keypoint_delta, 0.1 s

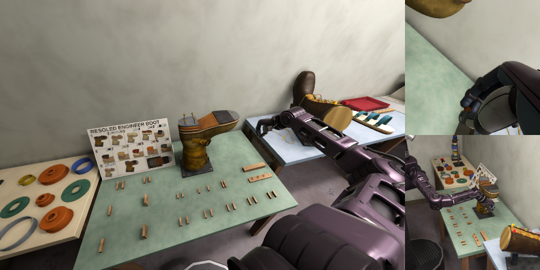R 285 436 511, -1 100 7, -26 -7 96, 3, tips 13 30 104, 20 45 105, 6 46 104, -8 36 48, -18 35 44. Base. Camera 683, 0 65 76, 100 0 0

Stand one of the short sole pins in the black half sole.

R476455517497499505500499496t500504499i499498499m500497499r500500500l501499500 B500500500
